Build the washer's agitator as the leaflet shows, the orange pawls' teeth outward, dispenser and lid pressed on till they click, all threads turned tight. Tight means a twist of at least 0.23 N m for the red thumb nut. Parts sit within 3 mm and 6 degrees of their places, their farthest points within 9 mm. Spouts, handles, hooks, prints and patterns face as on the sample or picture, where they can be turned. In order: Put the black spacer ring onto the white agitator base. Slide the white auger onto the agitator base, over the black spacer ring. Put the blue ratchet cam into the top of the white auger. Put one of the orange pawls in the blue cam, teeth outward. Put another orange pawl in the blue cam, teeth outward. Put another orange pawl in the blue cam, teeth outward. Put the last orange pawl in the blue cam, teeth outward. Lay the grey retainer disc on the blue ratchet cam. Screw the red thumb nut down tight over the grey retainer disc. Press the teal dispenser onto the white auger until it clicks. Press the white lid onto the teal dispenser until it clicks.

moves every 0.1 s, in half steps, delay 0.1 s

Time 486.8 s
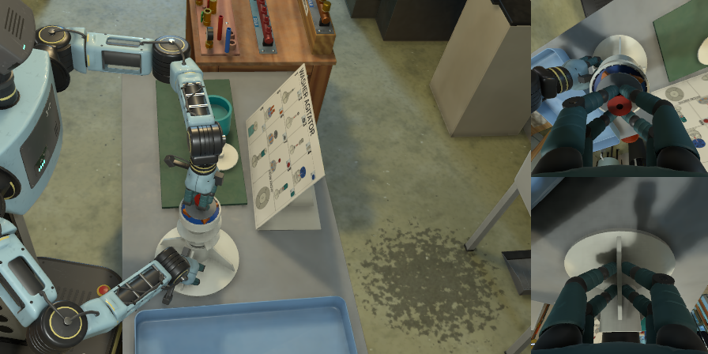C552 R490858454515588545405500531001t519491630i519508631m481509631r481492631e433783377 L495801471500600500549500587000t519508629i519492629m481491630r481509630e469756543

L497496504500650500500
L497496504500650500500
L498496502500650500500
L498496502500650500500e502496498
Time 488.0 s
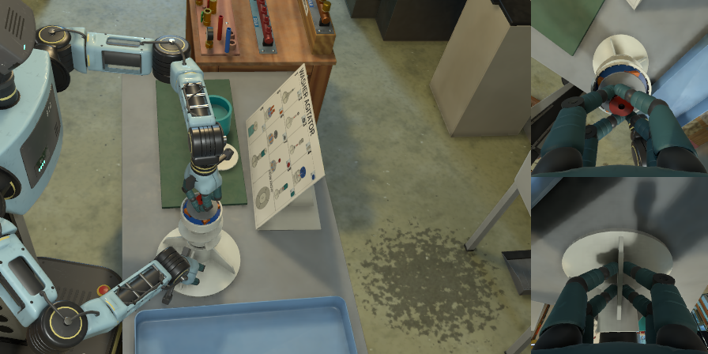C552 R490858454515588545405500532001t519493630i519510631m481508631r481491631e433783377 L496801471500600500574500432000t521500627i519489630m481503627r481511631e469756542

Lt499507502i500503499m500492502r500495498
Lt499513503i500498499m500486503r500501499
Lt499518504i500492500m500479504r500507500
Lt498520504i500491500m500477504r500508500
L496492501t498522504i500492501m500473505r500508500
Lt498521503m500474504r500506500
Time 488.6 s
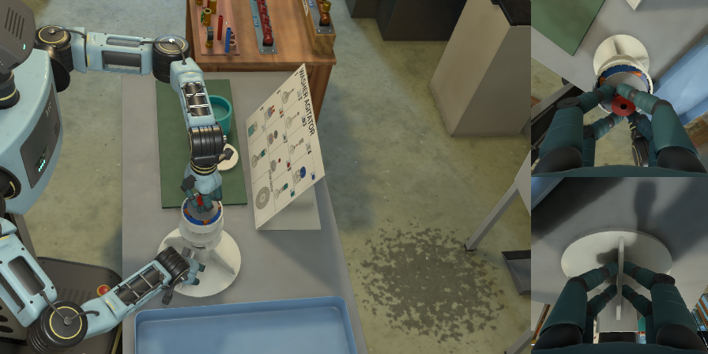C552 R490858454515588545405500532001t519493630i519510631m481507630r481490631e433782377 L495801472500600500574500432013t521511629i519482631m481490629r481519631e469756543

Lt498515502m500491502r500504500
Lt497508501m500500501r500501500
L497490504t499497500m500504500r500499500
L497474506t500493500
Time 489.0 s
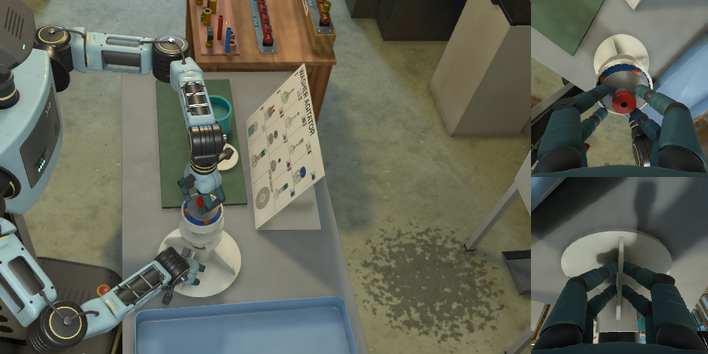C552 R490858454515588545405500532001t519493630i519510631m481507630r481490631e433783377 L495801471499600500573500432034t518529631i519479631m481476632r481523631e469756542

Ri500483492m500487494r500519491 L497462522500496498500t501509500i500484500m500486500r500514500
L498462544500490498500t500524500i500472500m500473500r500527500e498480534
L500472577500480500500t500535500i500463500m500463500r500537500e491484569
L499488611500470500500t500538496i500460496m500460496r500540496e483494599
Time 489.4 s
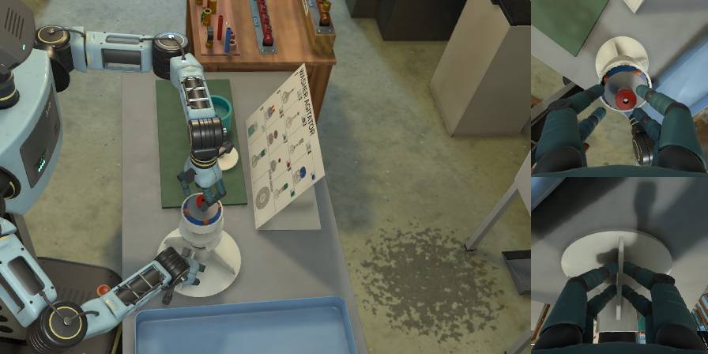C552 R490858454515588545405500532001t519493630i519510631m481508631r481491631e433782377 L495796475500600500575500434062t519540632i519462632m481462632r481538632e469753547

L500502635500462500500t500529493i500468493m500468493r500532493
L501514647500456500500
L500522649500454502500
L498528649500452502500
